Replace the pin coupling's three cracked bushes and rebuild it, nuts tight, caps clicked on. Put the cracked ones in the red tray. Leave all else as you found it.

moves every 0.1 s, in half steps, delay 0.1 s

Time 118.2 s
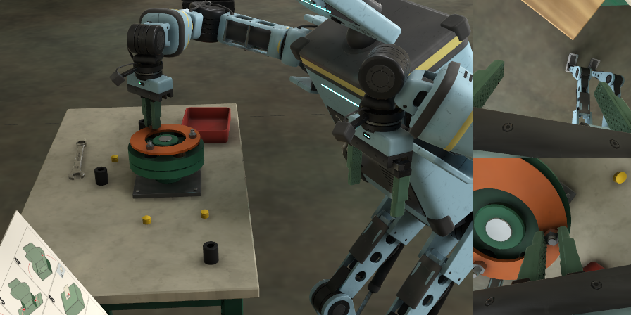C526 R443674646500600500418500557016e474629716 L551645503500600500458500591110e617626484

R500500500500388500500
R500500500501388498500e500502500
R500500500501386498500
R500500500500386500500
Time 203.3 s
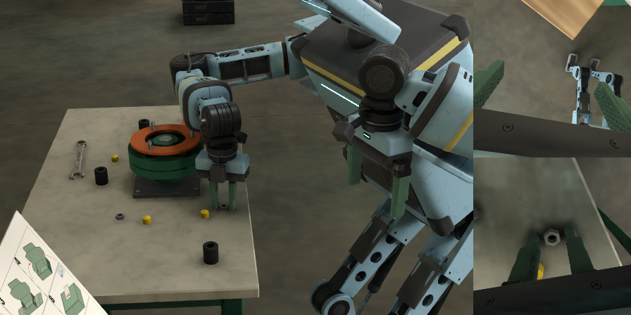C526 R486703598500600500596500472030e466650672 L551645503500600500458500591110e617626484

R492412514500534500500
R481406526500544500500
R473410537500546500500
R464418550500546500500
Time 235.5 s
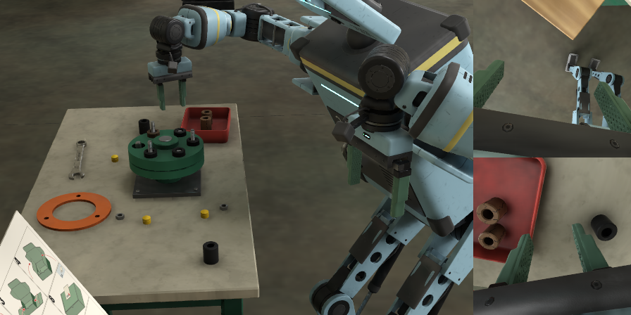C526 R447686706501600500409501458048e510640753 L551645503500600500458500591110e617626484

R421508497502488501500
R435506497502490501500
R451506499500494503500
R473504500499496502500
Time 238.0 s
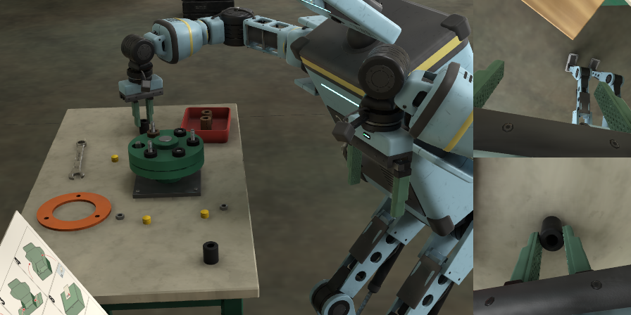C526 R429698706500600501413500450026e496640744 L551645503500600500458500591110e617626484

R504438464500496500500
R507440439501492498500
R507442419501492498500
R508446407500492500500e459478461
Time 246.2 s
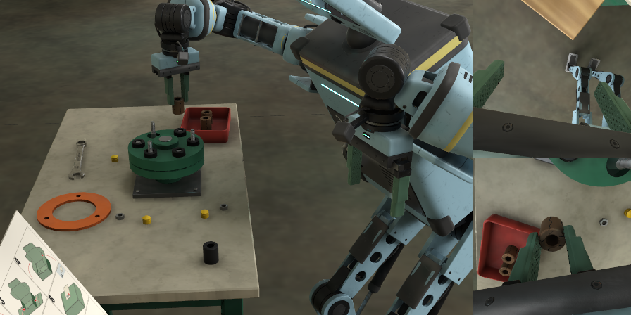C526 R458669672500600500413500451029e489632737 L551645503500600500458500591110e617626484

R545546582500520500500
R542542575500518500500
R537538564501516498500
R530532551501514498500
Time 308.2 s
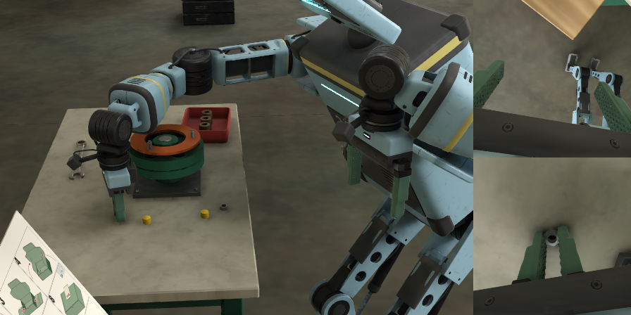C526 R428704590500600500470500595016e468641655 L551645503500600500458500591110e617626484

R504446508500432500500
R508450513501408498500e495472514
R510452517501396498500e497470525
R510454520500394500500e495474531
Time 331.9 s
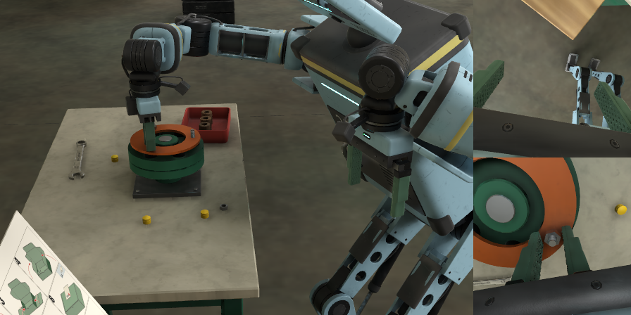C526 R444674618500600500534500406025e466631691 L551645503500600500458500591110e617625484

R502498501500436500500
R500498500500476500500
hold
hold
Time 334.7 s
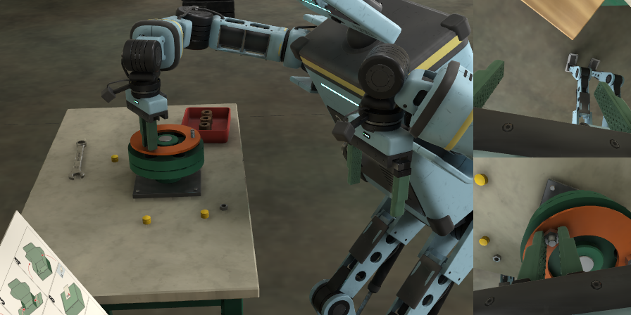C526 R444674618500600500452501588016e467625691 L551645503500600500458500591110e617625484

R500500500500612500500e503488502
R500500500500614500500
R500500500500614500500
R500500500499614502500e502492501
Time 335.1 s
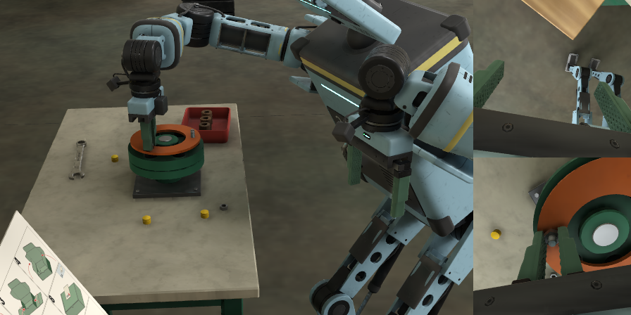C526 R444675618500600500533500594016e468623691 L551645503500600500458500591110e617626484

R500500500500612503500
R500500500502612501500e502488497
R500500500500606500500
R500500500499566502500
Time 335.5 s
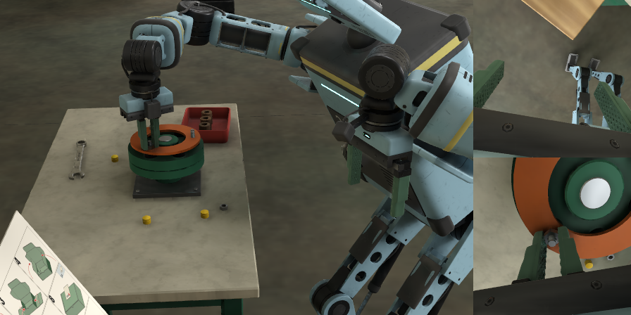C526 R444675618500600500592500538016e468622691 L551645503500600500458500591110e617626484

R500500500500524500500
hold
hold
R500500500500500500510
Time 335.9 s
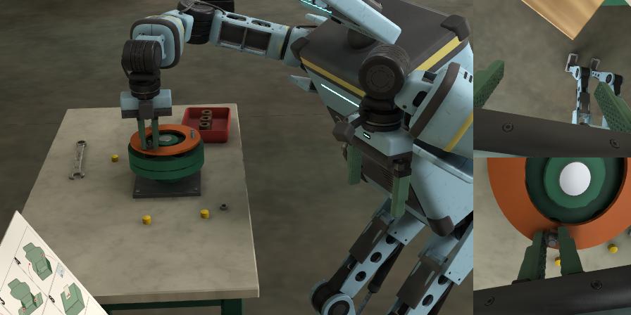C526 R444675618500600500600500510016e468621691 L551645503500600500458500591110e617626484

R500500500500500500509
hold
hold
R500500500500492500500
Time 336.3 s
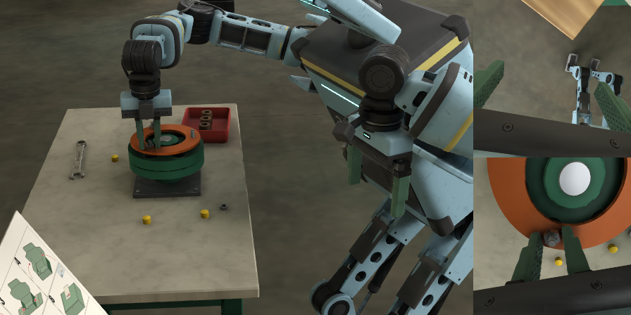C526 R444675618500600500600500510025e468621691 L551645503500600500458500591110e617626484

R500500500500454500500e500500500
R500500500500412500500
R500500500500392500500
R500502500500388500500e499508504
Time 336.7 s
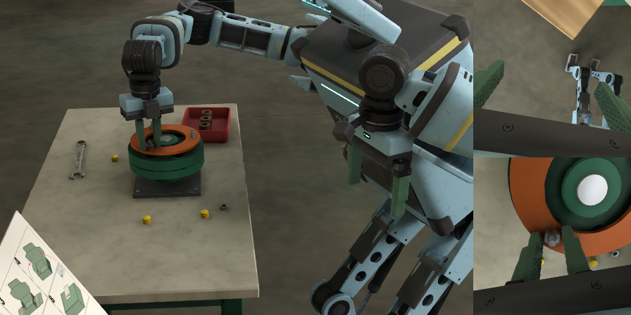C526 R444674618500600500586500551025e468622691 L551645503500600500458500591110e617626484

R500502500500386500500
R500500500500386500500
R500500500501388498500e498508499
R500500500501388498500
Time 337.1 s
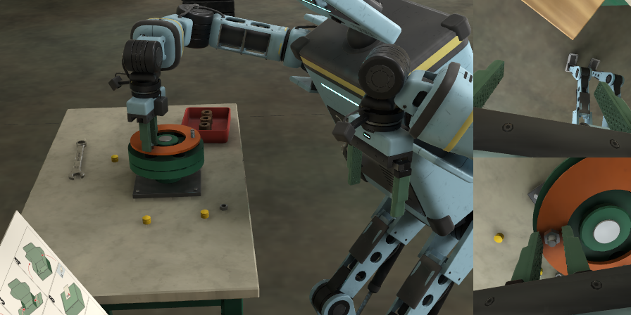C526 R444675618500600499520501598025e467624691 L551645503500600500458500591110e617626484

R500500500500388500500e498506499
R500500500500386500500
R500500500500386500500e500504503
R500502500500388500500
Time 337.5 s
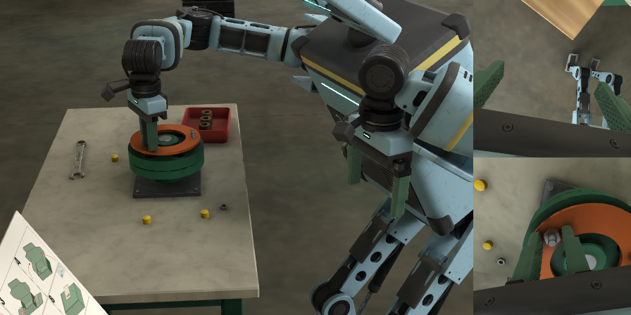C526 R444675618500600500440500580025e467626691 L551645503500600500458500591110e617626484

R500498500500388500500
R500498500500388500500e500502500
R499500502501388498500
R500500500501386498500
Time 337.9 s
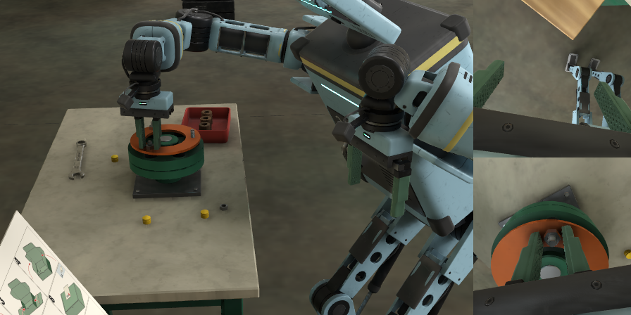C526 R444675618500600499401500510025e467627691 L551645503500600500458500591110e617626484

R500502500500386500500
R500502500500386500500e498502499
R500500500500388500500
R500498500500394500500
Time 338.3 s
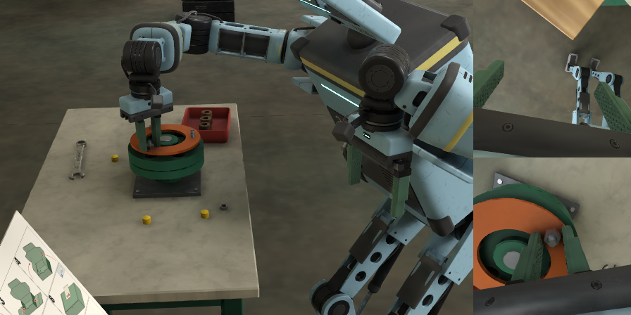C526 R444675618500600500426500432025e467629691 L551645503500600500458500591110e617626484

R500500500500434500500
R500500500500476500500
hold
hold
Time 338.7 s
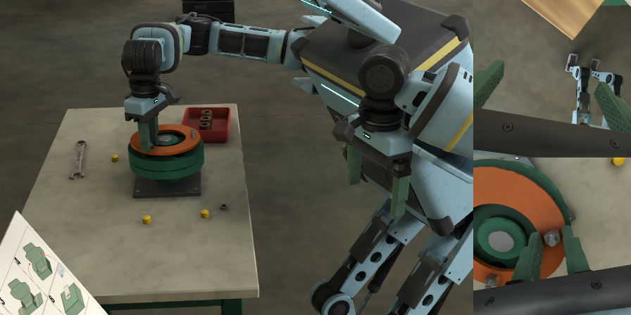C526 R444675618500600500458500409025e466629691 L551645503500600500458500591110e617626484

R500500500500500500483
hold
hold
hold
R500500500500508500500
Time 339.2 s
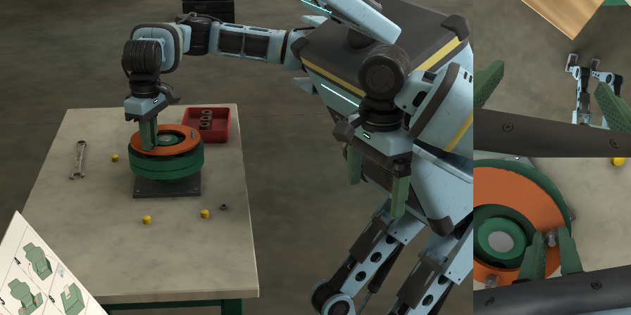C526 R444675618500600500458500409016e466630691 L551645503500600500458500591110e617626484

R500500500500546500500e500490500
R500500500500588500500
R500500500500608500500
R500500500499612502500
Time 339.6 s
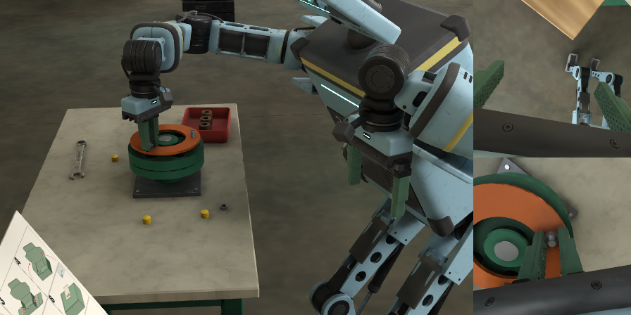C526 R444675618500600500431500428016e467628691 L551645503500600500458500591110e617626484

R500500500499614502500e500492500
R500500500502614501500
R500500500502614501500e502488501 Le502498501
R500500500500612503500
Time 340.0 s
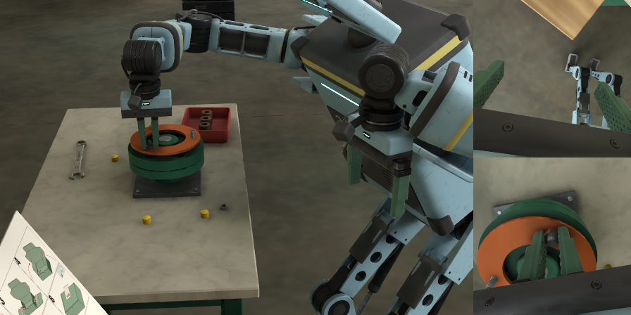C526 R444675618500600500400500503016e467627691 L551645503500600500458500591110e617626484

R500500500500614503500
R500500500500614500500e502492501
R500500500500614500500
R500500500500612500500e503486502
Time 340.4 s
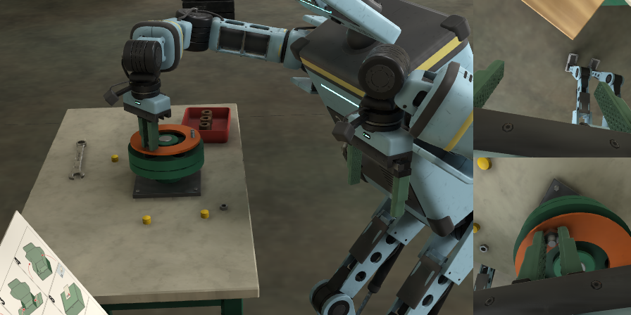C526 R444675618500600500435500576016e467626691 L551645503500600500458500591110e617625484

R500500500502612501500
R500500500502612501500
R500500500500614503500
R499500502500614503500e503486500
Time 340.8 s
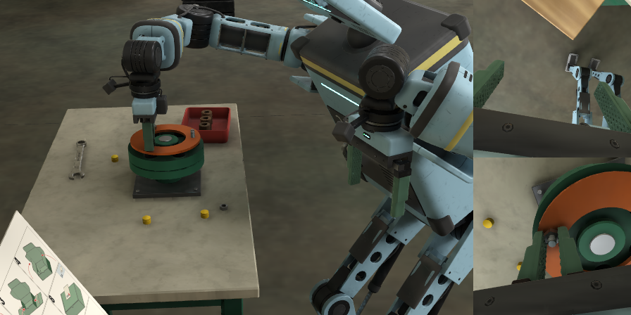C526 R444675618500600500513500599016e467624691 L551645503500600500458500591110e617625484

R499500502500614500500
R500500500500614500500
R500500500502614501500e503490502
R500500500502606501500
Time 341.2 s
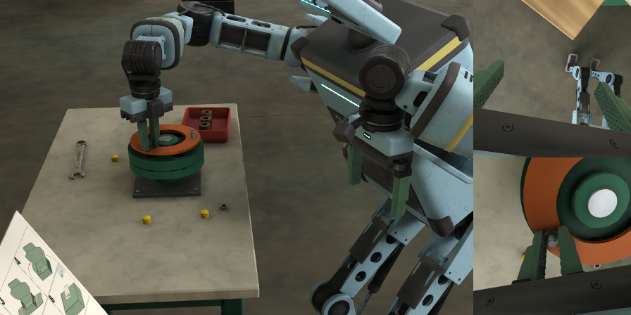C526 R444675618500600500582500557016e468622691 L551645502500600500458500591110e617626484

R499500502502568501500
R499500502500526500500
hold
hold
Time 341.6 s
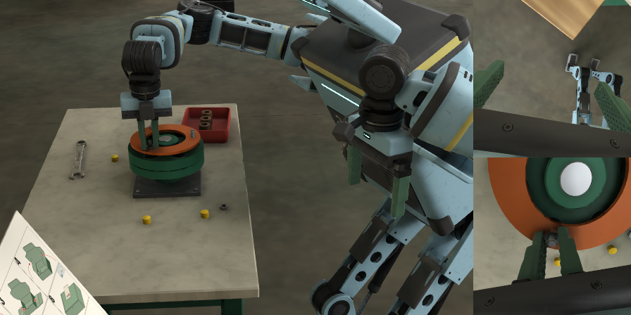C526 R444675618500600500599500511016e468621691 L551645502500600500458500591110e617625484

R500500500500504500511
hold
R500500500
hold
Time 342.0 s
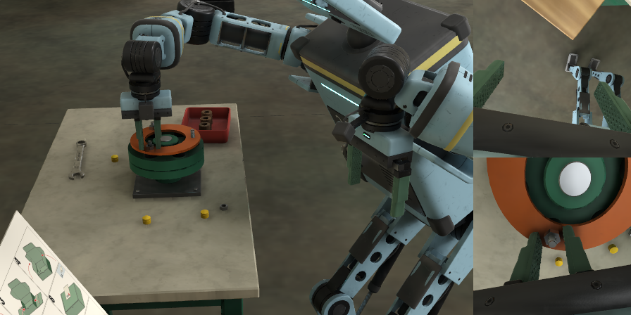C526 R444675618500600500600500509027e468621691 L551645503500600500458500591110e617625484

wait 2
R500474500
R503450500500494500506
R520446490499464502500e506474495
R540462482500430500500e504480491
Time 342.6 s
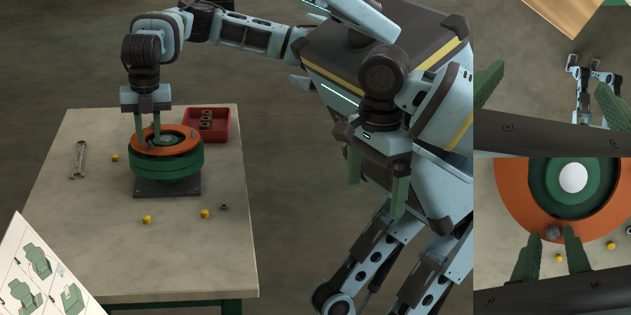C526 R444670618500600500599500511027e468619691 L551645503500600500458500591110e617625484

R555484475502410501500e501492488
R563502471500404500500e497502483
R566516471501402498500e495510479
R564520470501400498500e495510479
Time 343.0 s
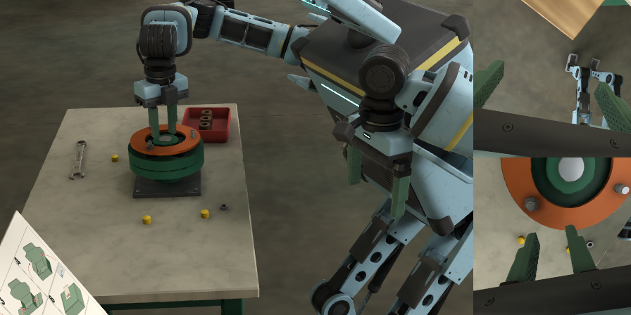C526 R455665613499600500576501565033e469617688 L551645503500600500458500591110e617626484

R563526471501400498500
R563528471500400500500
R559536473501400498500
R559538473501400498500e495522466
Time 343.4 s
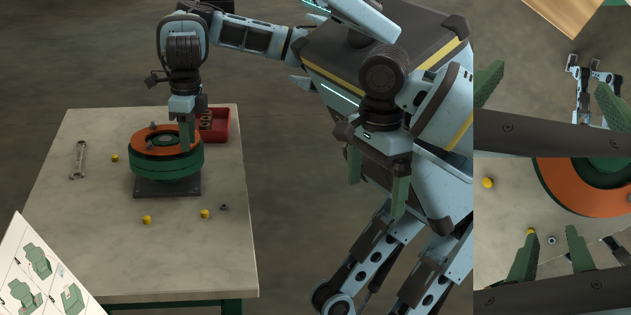C526 R469670607499600500512500599033e467620683 L551645503500600500458500591110e617626484

R555542475500400500500e495524469
R552546476498400499500e495528469
R544552480501402498500e496534472
R535558483501406498500e496536475
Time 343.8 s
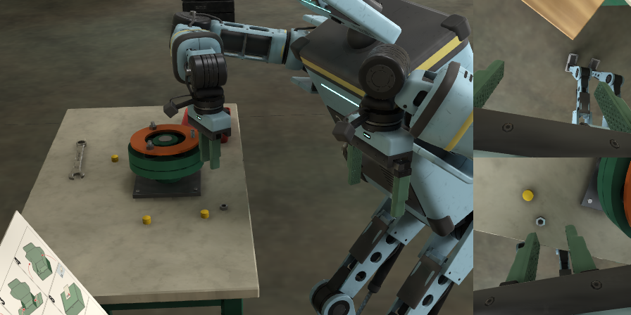C526 R480679601500600500441500581033e466626677 L551645503500600500458500591110e617625484

R524554488500416500500e497528483
R514546495500434500500
R506526499500462500500
hold
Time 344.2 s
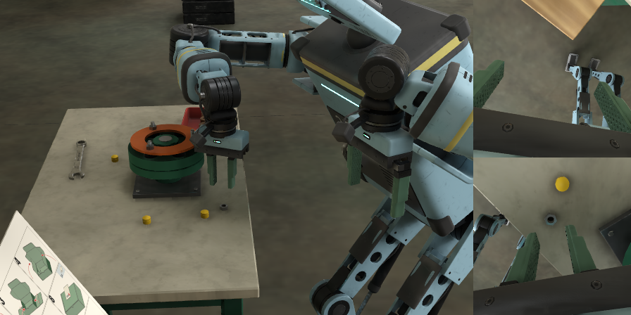C526 R486691598500600500405500532033e466632672 L551645502500600500458500591110e617626484

hold
hold
R498522499
R500542497
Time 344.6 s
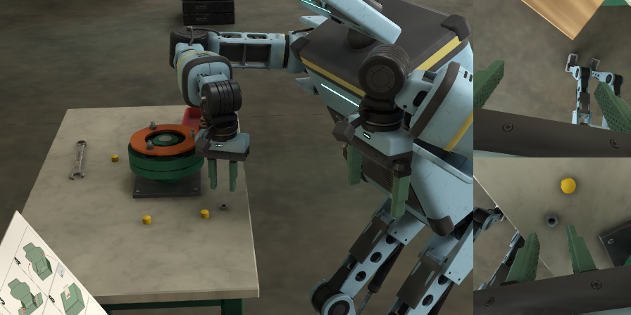C526 R486692598500600500404500526033e466633672 L551645503500600500458500591110e617626484

R501550498
R500544497
R500536500
R500524500
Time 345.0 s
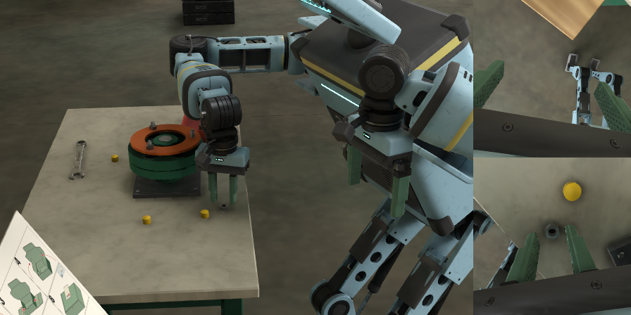C526 R486701598500600500404500526033e465639671 L551645503500600500458500591110e617626484

R500512500
R500504500
hold
R500500500500500500475
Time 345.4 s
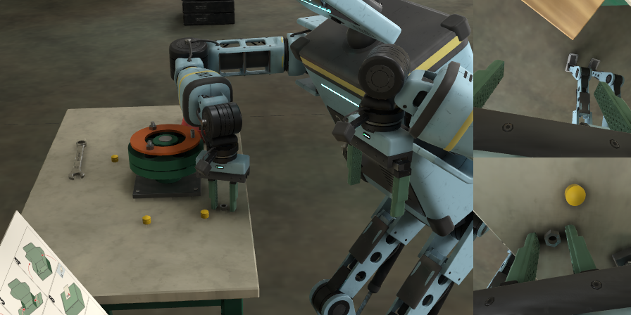C526 R486705598500600500404500526033e465641671 L551645503500600500458500591110e617626484

hold
hold
hold
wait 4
R499476502500486500500
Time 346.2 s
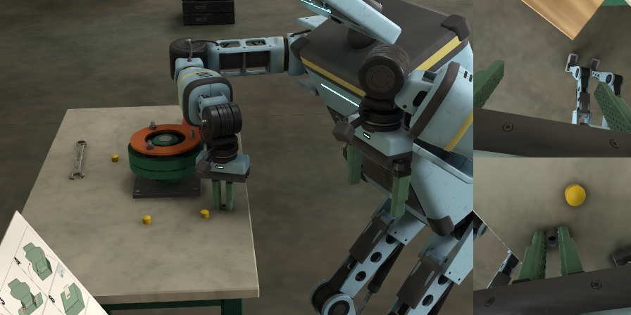C526 R486705598500600500404500527016e465641671 L551645503500600500458500591110e617626484

R498452503500468500500
R497440508501440498500e500464510
R494442515501416498500e501464516
R488444521500404500500
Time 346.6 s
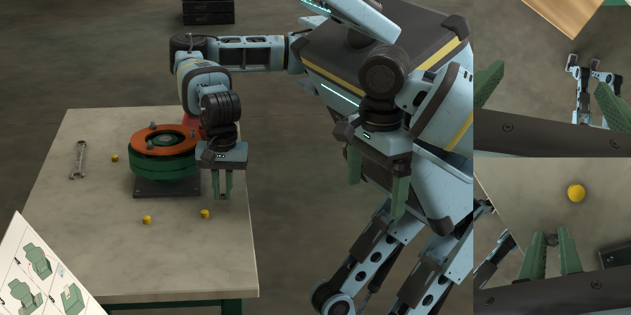C526 R486696599500600500400500502016e465636673 L551645503500600500458500591110e617626484

R484446528500402500500
R484450533501402498500
R481452536501402498500e502484538
R480456538500402500500e503482540
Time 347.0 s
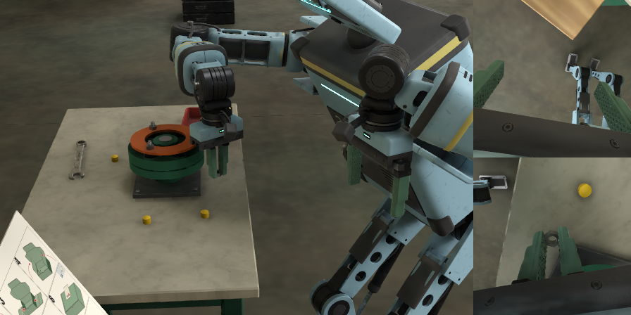C526 R483684604500600499423500436016e465631679 L551645503500600500458500591110e617626484

R479456539500402500500e504486542
R477458542502402501500e504492545
R476462544500400500500e506496544
R477466545501400498500e506498544
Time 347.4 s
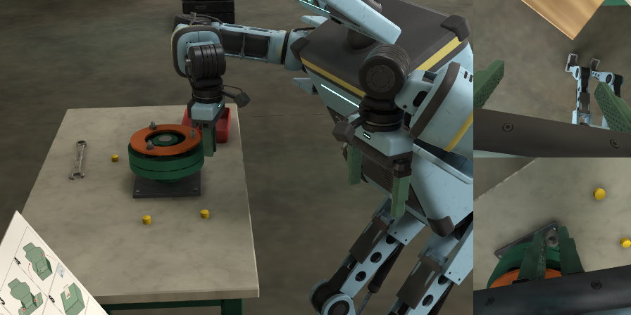C526 R478675613500600499485499401016e466629689 L551645503500600500458500591110e617626484

R476466547503402500500e507500542
R475468548500402500500e508500543
R475474548500402500500e510504544
R474484550500404500500e510508544
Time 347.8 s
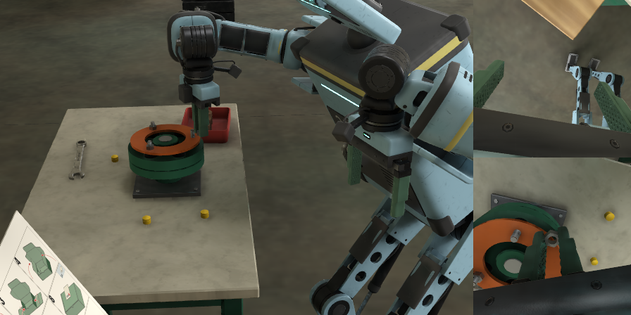C526 R473668623500600500555500417016e468628698 L551645503500600500458500591110e617626484

R475494548500410500500e514512542
R482510532500434500500
R492522514502462501500
R498518503503482500500
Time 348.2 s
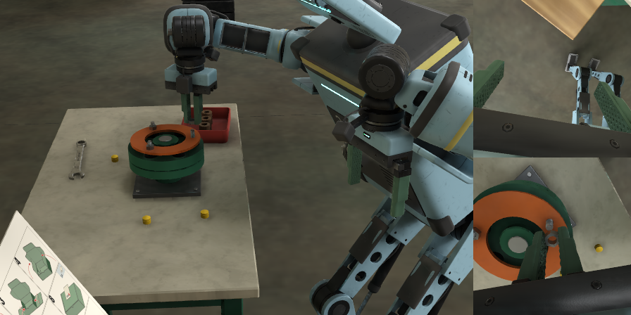C526 R468666633500600499594500465016e470631707 L551645503500600500458500591110e617626484

hold
R500500500
hold
hold
R500504500
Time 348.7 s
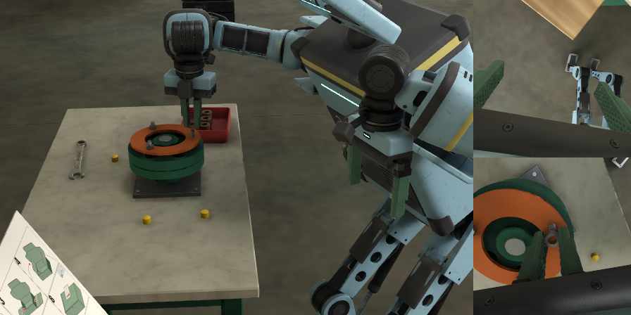C526 R468669633500600500596500472016e470632707 L551645503500600500458500591110e617626484

R500508500
R500514500
R500516500497500500500
R500512500
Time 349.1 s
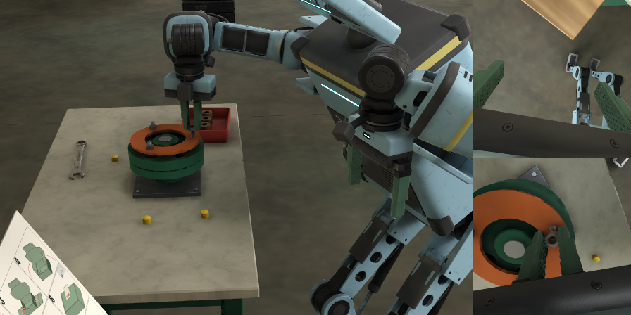C526 R468671633500600500596500472016e470633707 L551645503500600500458500591110e617626484

hold
R500500500
hold
R500500500
R500506500
R500512500
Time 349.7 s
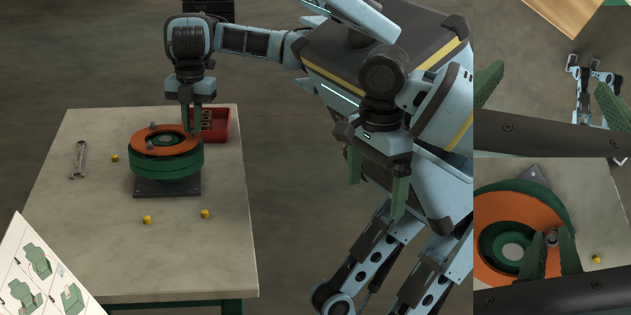C526 R468672633500600499596500472016e470634708 L551645503500600500458500591110e617626484

R500512500
R500508500
hold
R498504499500508500500
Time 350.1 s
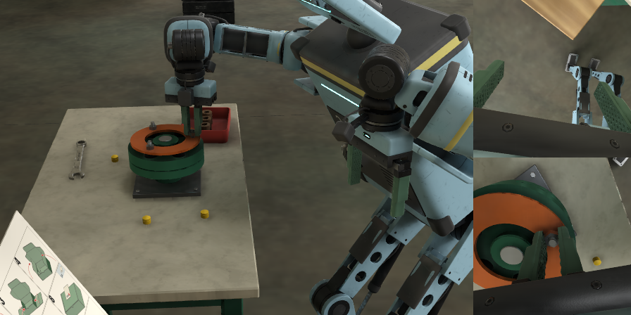C526 R468674633500600499596500472016e470635709 L551645503500600500458500591110e617626484

R498504499500548500500
R498504499500590500500e501490498
R498504499500608500500
R498504499500614500500
